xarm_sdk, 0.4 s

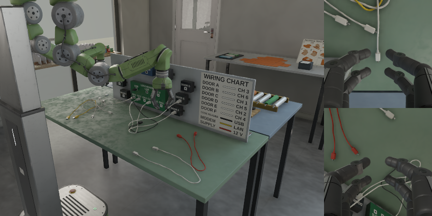R 351 -507 186, 0 1 -100, -71 70 0, 24, tips 18 -20 147, 18 20 147, -18 20 147, -18 -20 146. L 558 247 101, 0 1 -100, 1 100 1, 24, tips 19 20 147, 18 -20 147, -18 -20 146, -18 20 146. Base. Camera -577 -1303 665, 70 60 -37, 65 -76 0
right.set_servo_cartesian([350.9, -506.7, 185.7, 179.9, 0.4, -134.5])
right.set_gripper_position(160)
right.move_thumb(18.2, -19.9, 146.7)
right.move_index(18.4, 19.9, 146.5)
right.move_middle(-18.4, 19.9, 146.7)
right.move_ring(-18.4, -20.2, 146.5)
left.set_servo_cartesian([557.6, 247.2, 101.0, 179.6, -0.3, 179.3])
left.set_gripper_position(160)
left.move_thumb(18.6, 19.8, 146.6)
left.move_index(18.4, -19.9, 146.6)
left.move_middle(-18.4, -20.0, 146.4)
left.move_ring(-18.4, 20.0, 146.5)
base.move(0.0, 0.0, 0.0)

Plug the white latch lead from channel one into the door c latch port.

right.set_servo_cartesian([350.5, -506.6, 186.0, 179.9, 0.4, -134.5])
right.move_thumb(18.2, -20.7, 146.9)
right.move_index(18.4, 20.6, 146.5)
right.move_middle(-18.4, 20.2, 146.6)
right.move_ring(-18.4, -20.5, 146.4)
left.set_servo_cartesian([559.9, 247.6, 94.0, 179.7, 0.1, 179.1])
left.set_gripper_position(161)
left.move_index(18.4, -19.3, 146.7)
left.move_middle(-18.4, -20.1, 146.1)
left.move_ring(-18.4, 20.7, 146.6)
base.move(0.1, 0.1, 0.0)
